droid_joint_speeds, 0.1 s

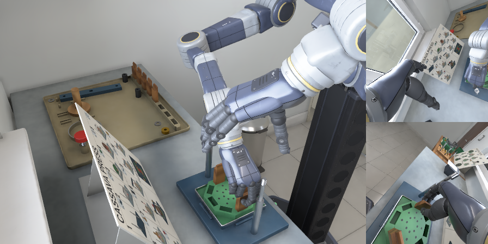R joints -13 73 -86 68 87 -53 -24, 361 244 100, 0 -1 -100, -17 99 -1, 16, tips 15 30 125, 24 61 126, 6 62 125, -10 43 56, -22 42 51. L joints 72 87 -42 88 94 -102 -12, 446 373 392, 0 0 -100, -88 48 0, 96, tips 15 12 123, 21 -106 124, 4 -106 125, -13 -107 122, -28 -104 102. Torso joints 606. Base. Camera 651 735 725, -22 -78 -59, -96 27 -1

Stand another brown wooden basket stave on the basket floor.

[0.05, 0.13, 0.07, 0.15, -0.01, -0.13, 0.18, 0.75, 0.000, 0.000, 0.000, 0.000, 0.000, 0.000, 0.000, 0.012, 0.000, 0.000, -0.001, 0.017, 0.005, -0.006, 0.021, 0.00, 0.00, 0.00, 0.00, 0.00, 0.00, 0.00, 0.00, 0.000, 0.000, 0.000, 0.000, 0.000, 0.000, 0.000, 0.000, 0.000, 0.000, 0.000, 0.000, 0.000, 0.000, 0.000, 0.000, 0.000, 0.000, 0.00]
